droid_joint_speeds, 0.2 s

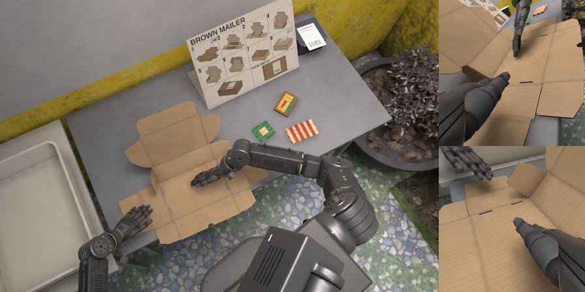R joints 18 34 -43 97 69 -61 13, 392 -67 810, -52 39 -76, 80 54 -27, 25, tips 47 87 62, 22 120 82, 4 129 85, -15 123 78, -34 103 72. L joints 28 53 -50 89 97 -54 -48, 436 214 817, -20 -15 -97, -46 89 -4, 25, tips 46 -87 62, 23 -120 81, 4 -129 85, -15 -122 82, -34 -104 70. Torso joints 780. Base. Camera 145 100 2050, 28 -22 -93, -62 -78 0

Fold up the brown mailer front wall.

[0.00, 0.00, 0.00, 0.00, 0.00, 0.00, 0.00, 0.69, 0.000, 0.000, 0.000, 0.000, 0.000, 0.000, 0.000, 0.000, 0.000, 0.001, -0.007, 0.012, 0.000, 0.000, 0.000, -0.93, 0.55, 0.10, 0.98, -0.34, 1.25, -0.16, 0.69, 0.000, 0.000, 0.000, 0.000, 0.000, 0.000, 0.000, 0.000, 0.000, 0.000, 0.000, 0.000, 0.000, 0.000, 0.000, 0.000, 0.000, 0.000, 0.00]
